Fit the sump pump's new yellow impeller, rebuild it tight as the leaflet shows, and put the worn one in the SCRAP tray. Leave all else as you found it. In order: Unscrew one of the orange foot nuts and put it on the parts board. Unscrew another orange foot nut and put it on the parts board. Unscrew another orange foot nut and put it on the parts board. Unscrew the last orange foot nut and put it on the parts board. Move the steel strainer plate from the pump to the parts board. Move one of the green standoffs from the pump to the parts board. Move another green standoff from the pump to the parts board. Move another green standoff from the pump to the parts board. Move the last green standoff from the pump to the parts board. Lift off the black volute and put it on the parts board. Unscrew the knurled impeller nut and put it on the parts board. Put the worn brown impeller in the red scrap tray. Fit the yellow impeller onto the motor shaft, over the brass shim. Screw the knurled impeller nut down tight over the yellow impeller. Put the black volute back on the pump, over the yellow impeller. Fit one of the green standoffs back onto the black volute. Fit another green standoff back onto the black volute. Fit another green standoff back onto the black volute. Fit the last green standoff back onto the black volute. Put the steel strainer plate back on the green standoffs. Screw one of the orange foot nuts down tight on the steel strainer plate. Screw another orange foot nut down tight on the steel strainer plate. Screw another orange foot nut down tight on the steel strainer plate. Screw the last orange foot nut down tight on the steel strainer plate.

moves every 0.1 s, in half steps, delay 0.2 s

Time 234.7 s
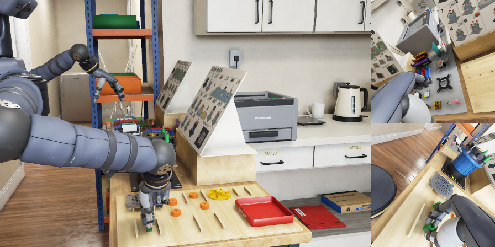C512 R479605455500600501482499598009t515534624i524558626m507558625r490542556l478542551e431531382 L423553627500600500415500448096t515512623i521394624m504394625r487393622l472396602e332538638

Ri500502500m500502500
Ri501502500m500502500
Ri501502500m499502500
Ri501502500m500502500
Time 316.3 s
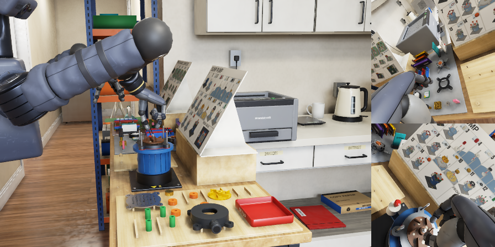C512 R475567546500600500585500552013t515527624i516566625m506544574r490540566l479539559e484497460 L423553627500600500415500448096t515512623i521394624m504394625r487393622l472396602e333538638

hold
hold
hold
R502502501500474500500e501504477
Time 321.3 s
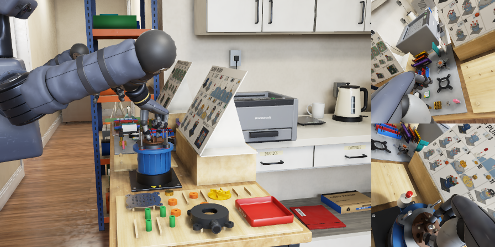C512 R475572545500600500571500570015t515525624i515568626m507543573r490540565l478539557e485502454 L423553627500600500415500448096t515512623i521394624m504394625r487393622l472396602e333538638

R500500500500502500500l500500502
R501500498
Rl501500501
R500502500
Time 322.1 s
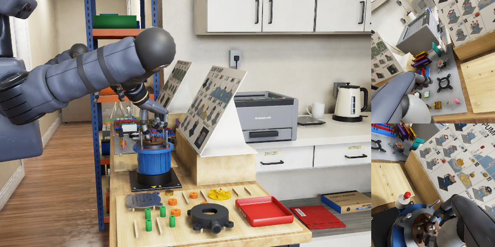C512 R475573546500600500571500570014t515526624i515568626m507543574r490540566l479539559e486502455 L423553627500600500415500448096t515512623i521394624m504394625r487393622l472396602e333538638

Ri500499500
hold
Rt500505500i500495500
Ri500494500
Rt500506500i500493500
Rt500505500i501493500
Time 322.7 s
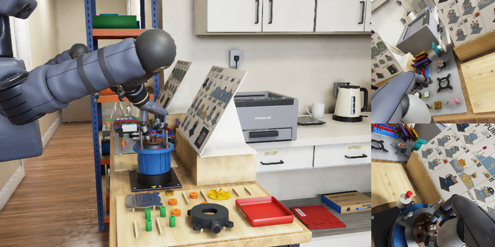C512 R475573546500600500571500571012t515528625i515566626m507543574r490540566l479539559e486502455 L423553627500600500415500448096t515512623i521394624m504394625r487393622l472396602e333538638

Rt500505500i501493500
Rt500502499i501495499
Rt500507498i501492497m500500499
Rt501512496i502487495m500500497r500500497l500500498
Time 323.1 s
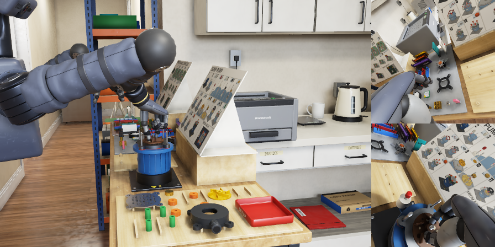C512 R475572546500600500571499571006t515531625i515561627m507543574r490540566l479539559e486502455 L423553627500600500415500448096t515512623i521394624m504394625r487393622l472396602e333538638

Rt502516495i503484494
Rm500500497r500500497l501500497
Ri502485495m500500497r500500497
Rm500500497r500500497l501500498
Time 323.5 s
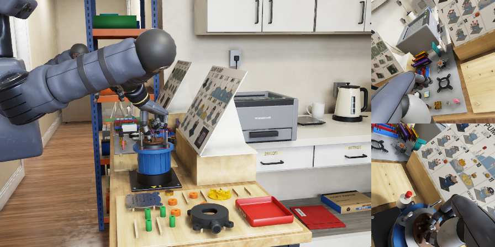C512 R475573546500600500571500571004t515532624i516559626m507543571r490540563l479540557e486502455 L423553627500600500415500448096t515512623i521394624m504394625r487393622l472396602e333538638

Rm500500497r500500497l500500498
R500498500
R500476500m500500497r500501497l500500498
R500452500
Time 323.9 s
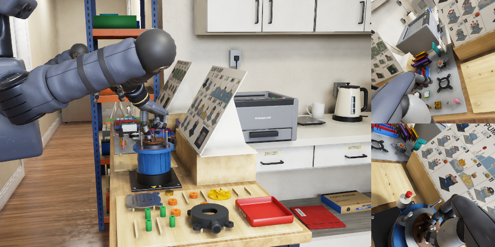C512 R475573546500600500571500571004t515532624i516559626m507543568r491540560l479540554e486502455 L423553627500600500415500448096t515512623i521394624m504394625r487393622l472396602e333538638

R500440500m500500497l500501498
R500444497m500500497r499501498e485470490
R504460493
R513474485499504502500m500501499r499501499l500501499
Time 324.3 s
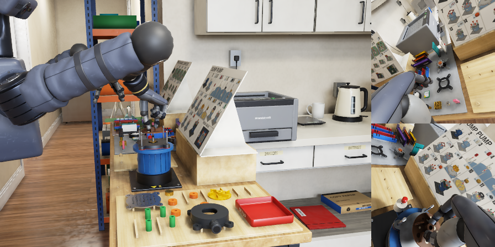C512 R475561545500600500571500571004t515532624i516559626m507544564r490541557l479540552e483497452 L423553627500600500415500448096t515512623i521394624m504394625r487393622l472396602e333538638

R533482458499510502500
R554484430500514500500
R571488410500520500500r500502499e483524402
R583494402500524500500e478528403
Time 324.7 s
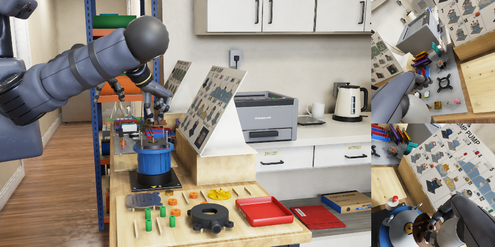C512 R484556534500600500576500565004t516532624i516559626m507545563r490542556l478541551e481498441 L423553627500600500415500448096t515512623i521394624m504394625r487393622l472396602e333538638

R589498405500526500500e475534408
R593502409498528499500e475536424
R598504412498530499500e476534438
R600508417500530500500e480532452
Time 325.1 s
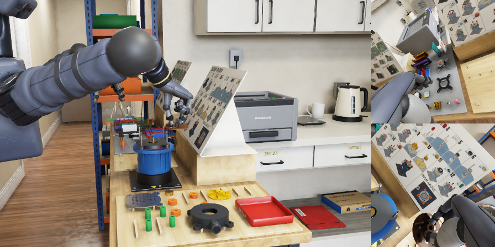C512 R501556515500600500587500550004t516532624i516559626m507545563r490543556l478541551e476505421 L423553627500600500415500448096t515512623i521394624m504394625r487393622l472396602e333538638

R601516421500530500500e486530464
R603524425498530499500e491524477
R602536429498530499500e498520490
R600550435498530499500e503518497
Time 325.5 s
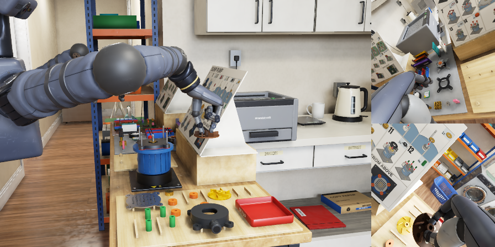C512 R523559497499600500596501529004t516532624i516559626m507545563r490543556l478541551e472512413 L423553627500600500415500448096t515512623i521394624m504394625r487393622l472396602e333538638

R594568441500530497500e509516508
R584584450500528497500
R565600463500526497500
R546608473500524497500
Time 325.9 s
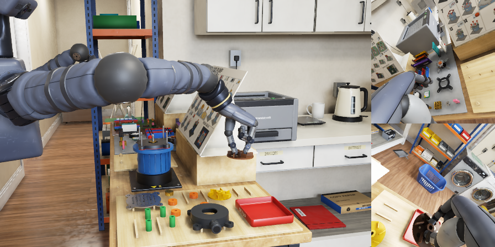C512 R545576482499600500600501505004t516532624i516559626m507545563r490543556l478541551e474515414 L423553627500600500415500448096t515512623i521394624m504394625r487393622l472396602e333538638

R524592487500520497500e521532525
R510568498501516498500e514528517
R503546503501510498500e511518515
R499530502
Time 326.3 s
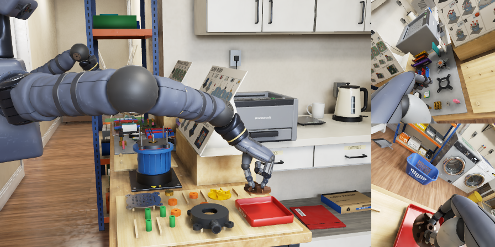C512 R550594479500600500600500492004t516532624i516559626m507545563r490543556l478541551e478522419 L423553627500600500415500448096t515512623i521394624m504394625r487393622l472396602e333538638

R499516502500502500500
R499506502
hold
hold
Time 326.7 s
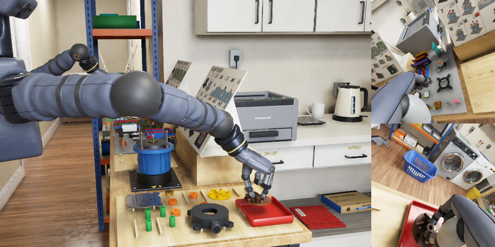C512 R550598479500600500599500489004t516532624i516559626m507545563r490543556l478541551e479523420 L423553627500600500415500448096t515512623i521394624m504394625r487393622l472396602e333538638

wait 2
R502518501501500498500
R504536501
R503538500
R500528500
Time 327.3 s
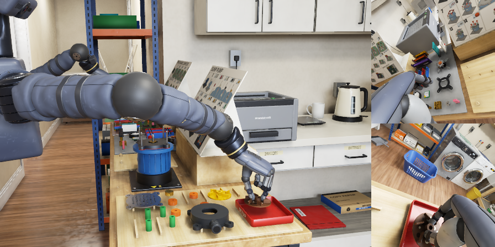C512 R550602479501600501599499489004t516532624i516559626m507545563r490543556l478541551e480525421 L423553627500600500415500448096t515512623i521394624m504394625r487393622l472396602e333538638

R498514499
hold
hold
hold
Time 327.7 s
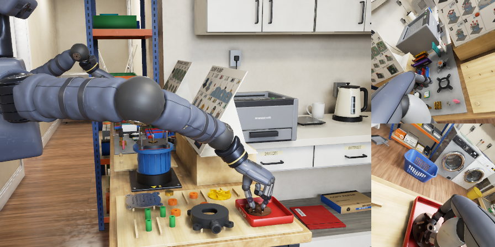C512 R550605479501600501599499489005t516532624i516559626m507545563r490543556l478541551e480526422 L423553627500600500415500448096t515512623i521394624m504394625r487393622l472396602e333538638

Rt500507498i501492498
R500498500t500501500i500500501
R500478500t500499500i500502500
R500458500t500497500i500502499
R499460502500498500500t500496500i499503499
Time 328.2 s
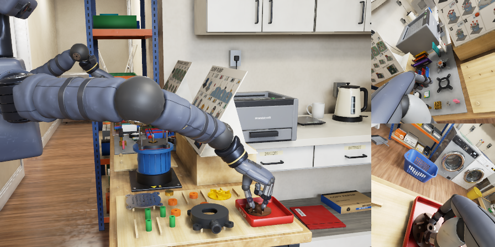C512 R550604479501600501599499489007t515531625i515561627m507545563r490543556l478541551e480525421 L423553627500600500415500448096t515512623i521394624m504394625r487393622l472396602e333538638

R495474506500496500500t500494500i499507500m500500502r500499502l500499501
R483478520498488499500t500497500i500506500m500499505r500496503l501497503e497486497
R468480538497480500500t500499500i500503500m500499504r500499505l501498505
R456484552497472500500t500501500m499499507r500499504
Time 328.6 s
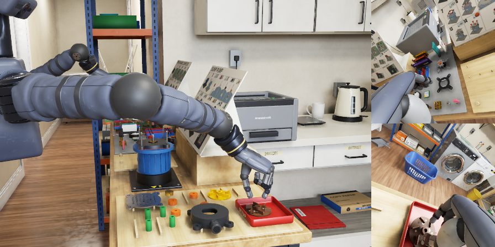C512 R549597481501600501600499493015t515526625i515567626m507544566r490541557l478540552e479523420 L423553627500600500415500448096t515512623i521394624m504394625r487393622l472396602e333538638

R453490555499468502500i500499500r500500506l500500502
R465496541499474502500m499500505l500500502
R478500526499484502500m500500502r500499503
R478502526500484500500m500501502r500500502l501500502
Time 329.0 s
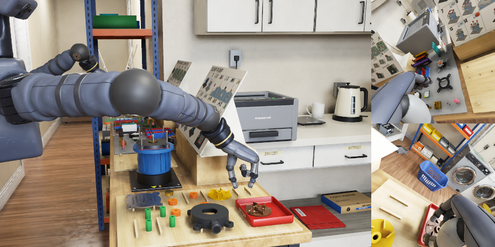C512 R540594492501600499599499514014t515526625i515568626m506543573r490540564l478539556e479522420 L423553627500600500415500448096t515512623i521394624m504394625r487393622l472396602e333539638

R470502535500478500500e504492508
R456506549497468500500l500500502
R447512560496462499500
R459520549498468499500l500500501
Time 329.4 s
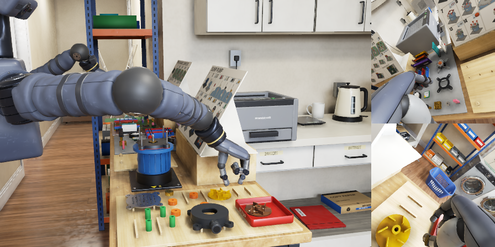C512 R532595502501600497594500535014t515527625i515567626m506544574r490540566l479539559e480521422 L423553627500600500415500448096t515512623i521394624m504394625r487393622l472396602e333539638

R475524529500478500500
R488524511500488500500
R496522502
R500514500
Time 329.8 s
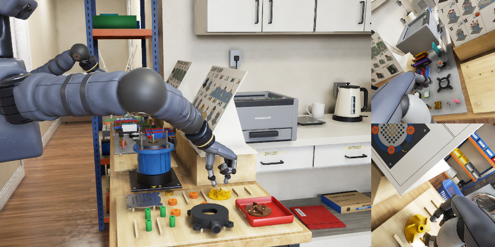C512 R527600507502600497588500548014t515527625i515567626m506544574r490540566l478539560e481523425 L423553627500600500415500448096t515512623i521394624m504394625r487393622l472396602e333539638

R500504500500500500500
hold
R501500498
R501502498
R500512503500498503500
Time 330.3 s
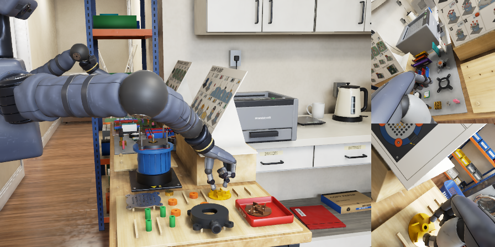C512 R527602507502600497588500548014t515527625i515567626m506544574r490540566l478539560e482523425 L423553627500600500415500448096t515512623i521394624m504394625r487393622l472396602e333539638

R499522507502496504500
R499522507502496504500
R500518503
hold
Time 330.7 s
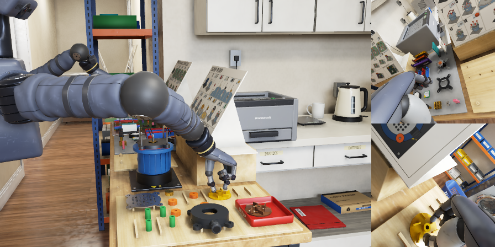C512 R527605508500600497587501550014t515527625i515567626m506544574r490540566l478539560e482525426 L423553627500600500415500448096t515512623i521394624m504394625r487393622l472396602e333539638

hold
hold
Ri500500499
Rt499505500i500494500
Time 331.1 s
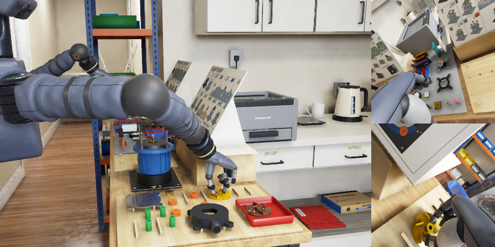C512 R527606508500600498586501550014t515527625i515567625m506544574r490540566l478539560e482525427 L423553627500600500415500448096t515512623i521394624m504394625r487393622l472396602e333539638

R497504500t500506500
Rt500506500
Rt500501500i501493500
Ri501492499
Ri501491499
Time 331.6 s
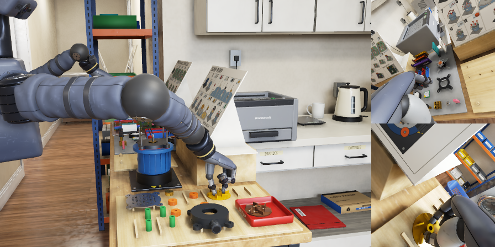C512 R527606509500600498586501550007t515531625i515562626m506544574r490540566l478539560e482525427 L423553627500600500415500448096t515512623i521394624m504394625r487393622l472396602e333539638

Rt501504499i501496499
R498500499t501511497i501493497m500500499r500500499l500500499
R500480497t501517495i502488495m500500497r500500497l501500497e497484495
R501456498t502518494i503485494e495476493
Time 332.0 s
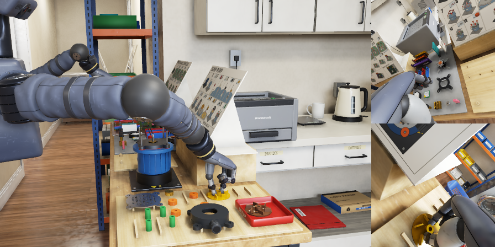C512 R526606509500600498586501550006t515530625i516558626m506544574r490540566l478539559e482525427 L423553627500600500415500448096t515512623i521394624m504394625r487393622l472396602e333539638

R502452501t502516495m500500497r500500497l501501497
R497460500m500500497r500500497
R494450500i502484494m500500497r500500497l501501498
R489430501m500500497r500500497l500500498
